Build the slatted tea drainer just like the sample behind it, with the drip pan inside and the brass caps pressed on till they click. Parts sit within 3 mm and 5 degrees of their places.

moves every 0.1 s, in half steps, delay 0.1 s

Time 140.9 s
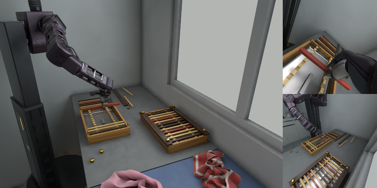C522 R443625507498600508466492594000t513531604i513549606m506537555r492533550l483532545e412540460

R519524413488496496500
R517532427489496498500
R511538450492496499500
R506536474
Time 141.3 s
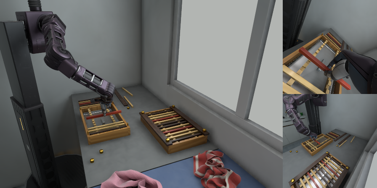C522 R447631490500600501463499593000t513531604i513549606m506537555r492533550l483532545e409544460

R501524492
hold
hold
hold
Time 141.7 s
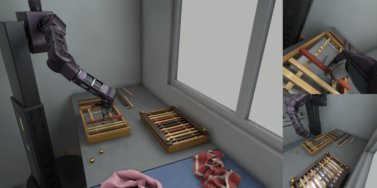C522 R448635488500600500463500593000t513531604i513549606m506537555r492533550l483532545e410548462

hold
hold
hold
R500498503
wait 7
R501502502504500495500
R503506500507500493500
R503512500507500493500
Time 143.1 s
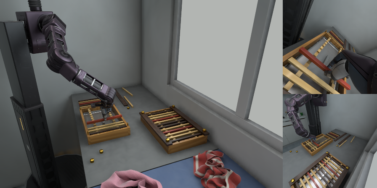C522 R448635488502600501463499593000t513531604i513549606m506537555r492533550l483532545e410548462

R498516501
R496514501500500500500
R496508501
R498506501496500505500
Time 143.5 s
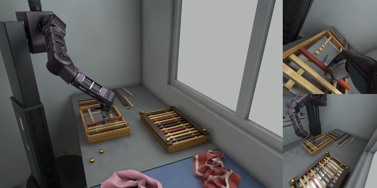C522 R448638487504600504463498593000t513531604i513549606m506537555r492533550l483532545e408551463

R500506503496500508500
R501508504
R499510506498500504500
R499510506
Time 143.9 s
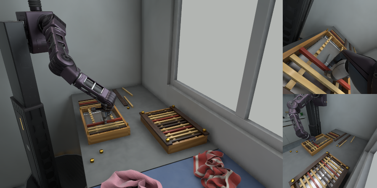C522 R448639487500600502463498593000t513531604i513549606m506537555r492533550l483532545e410552465

R500508503
R500506500
hold
hold
